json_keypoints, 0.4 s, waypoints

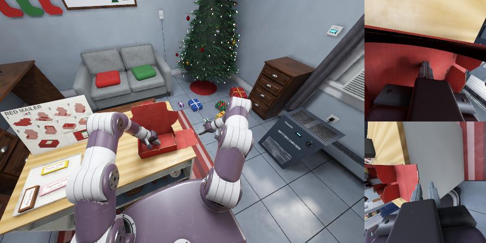R 455 -332 807, 30 65 -70, 4 -74 -67, 20. L 479 -31 811, -2 -47 -88, -8 -88 47, 0. Base. Head -21 49. Camera 13 -30 1546, 61 -23 -76, -36 -93 0
{"right": {"points": [419.2, -409.5, 891.4, 454.4, -316.9, 820.7, 456.1, -346.6, 794.0]}, "left": {"points": [481.2, 24.9, 917.5, 478.5, -39.9, 816.0, 480.0, -22.3, 806.7]}, "base": [0.0, 0.0, 0.000], "head": [-0.364, 0.862]}

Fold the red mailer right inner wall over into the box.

{"right": {"points": [418.7, -412.2, 878.5, 453.7, -320.4, 806.8, 455.1, -350.3, 780.3]}, "left": {"points": [479.0, 23.1, 907.5, 475.0, -41.3, 805.8, 476.4, -23.6, 796.6]}}
